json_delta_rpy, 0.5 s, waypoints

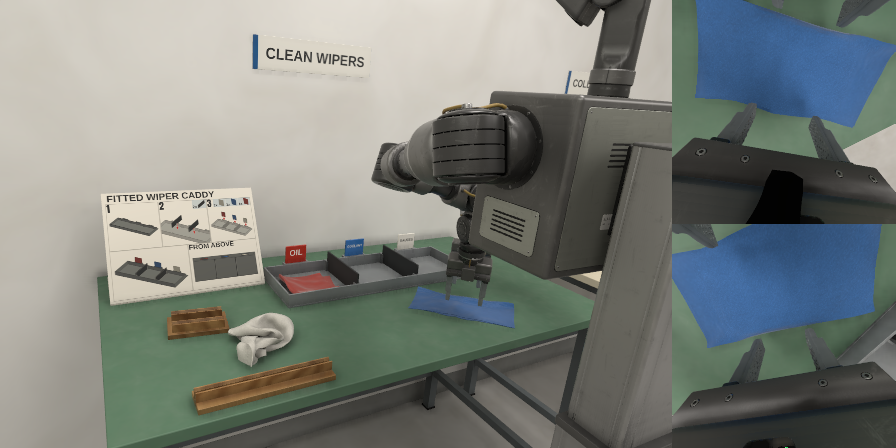R 489 -172 58, -1 1 -100, 68 73 0, 58. L 398 -87 58, 10 -9 -99, -68 -74 0, 74. Base. Camera -481 738 583, 86 -42 -28, -42 -91 6

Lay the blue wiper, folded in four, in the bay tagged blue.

{"right": {"position": {"x": 0.8, "y": 1.9, "z": -46.4}, "rotation": {"roll": -0.2, "pitch": -0.6, "yaw": 0.1}}, "left": {"position": {"x": 6.5, "y": -2.9, "z": -46.1}, "rotation": {"roll": -0.8, "pitch": -0.9, "yaw": 0.0}}}
